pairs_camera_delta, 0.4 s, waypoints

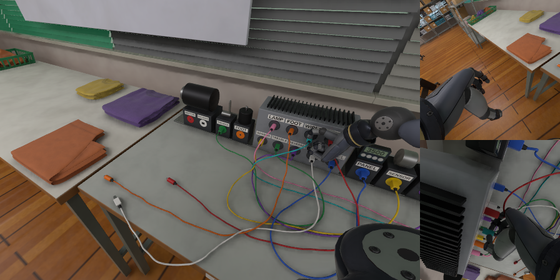R 310 0 612, -61 -25 75, 19 88 45, 2, tips 17 34 106, 18 57 108, 6 45 63, -10 43 56, -22 42 51. L -522 140 163, 16 64 75, 78 39 -49, 51, tips 15 -2 124, 15 -92 125, 6 -43 74, -10 -40 66, -21 -39 59. Base. Head -31 38. Camera 1302, 0 -79 -61

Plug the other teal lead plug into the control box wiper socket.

R: position x=+2 y=-4 z=+3 rotation rx=+0.9 ry=-0.1 rz=-1.4 grip=-2 thumb thumb_x=+2 thumb_y=+12 thumb_z=-6 index index_x=+2 index_y=-11 index_z=-6 middle middle_x=+0 middle_y=-1 middle_z=+1 ring ring_x=+0 ring_y=+0 ring_z=+0 little little_x=+0 little_y=+0 little_z=+0 | L: position x=+0 y=+0 z=+0 grip=+1 thumb thumb_x=+1 thumb_y=+0 thumb_z=+0 index index_x=+0 index_y=+0 index_z=+0 middle middle_x=+0 middle_y=+0 middle_z=+0 ring ring_x=+0 ring_y=+0 ring_z=+0 little little_x=+0 little_y=+0 little_z=+0 | base forward=+0 left=+0 turn_left=+0.0
